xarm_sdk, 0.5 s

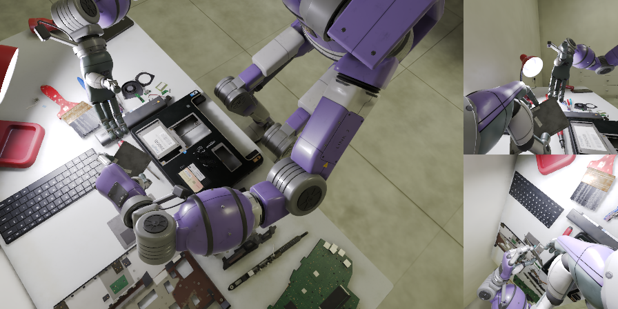R 552 -75 201, 4 100 -2, 26 -3 -97, 96, tips 15 -25 115, 21 120 115, 4 121 116, -13 122 112. L 591 -7 113, -38 -53 -75, -41 83 -38, 40, tips 14 -11 114, 16 -86 114, 7 -44 64, -10 -42 57. Base. Camera 655 340 788, -35 -30 -89, -76 65 8
right.set_servo_cartesian([552.4, -74.9, 200.7, -90.9, -15.1, -2.3])
right.set_gripper_position(850)
right.move_thumb(15.3, -24.7, 115.0)
right.move_index(21.0, 120.1, 115.0)
right.move_middle(3.9, 120.8, 116.1)
right.move_ring(-12.5, 122.0, 112.1)
left.set_servo_cartesian([591.5, -7.2, 113.5, -153.2, -32.3, -168.9])
left.set_gripper_position(352)
left.move_thumb(14.3, -10.6, 113.6)
left.move_index(15.6, -86.2, 113.8)
left.move_middle(6.7, -44.4, 64.5)
left.move_ring(-9.8, -42.3, 57.2)
base.move(0.0, 0.0, 0.0)

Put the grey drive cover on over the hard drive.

right.set_servo_cartesian([552.5, -60.7, 198.5, -90.8, -15.1, -3.7])
right.move_thumb(15.0, -26.9, 113.4)
right.move_index(21.0, 121.0, 115.1)
right.move_middle(3.9, 121.1, 116.0)
right.move_ring(-12.6, 122.1, 111.6)
left.set_servo_cartesian([579.2, -2.4, 139.4, -138.2, -46.3, -168.2])
left.set_gripper_position(220)
left.move_thumb(13.5, -16.4, 111.7)
left.move_index(16.4, -76.1, 112.6)
left.move_middle(6.8, -43.9, 65.2)
left.move_ring(-9.8, -42.0, 57.5)
base.move(0.0, 0.2, 0.0)
